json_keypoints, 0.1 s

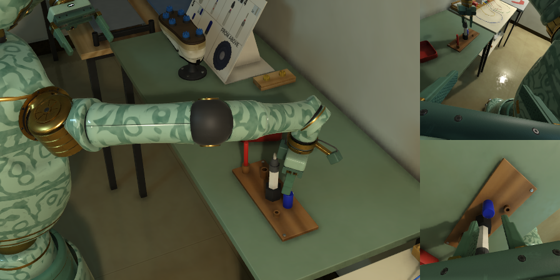R 516 -502 87, -9 14 -99, -86 -50 1, 41. L 353 51 325, -6 -83 -55, -100 4 5, 110. Camera -307 -1134 1027, 53 58 -62, 73 -69 -3
{"right": {"points": [526.1, -518.3, 205.5, 542.0, -486.2, 87.0, 489.3, -516.9, 87.3]}, "left": {"points": [360.5, 150.7, 391.0, 288.4, 53.2, 328.2, 418.2, 48.4, 321.4]}}

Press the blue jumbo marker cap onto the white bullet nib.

{"right": {"points": [527.3, -522.2, 198.1, 542.3, -486.6, 80.5, 489.0, -515.9, 80.5]}, "left": {"points": [360.3, 150.7, 391.0, 288.1, 53.2, 328.3, 417.9, 48.3, 321.6]}}
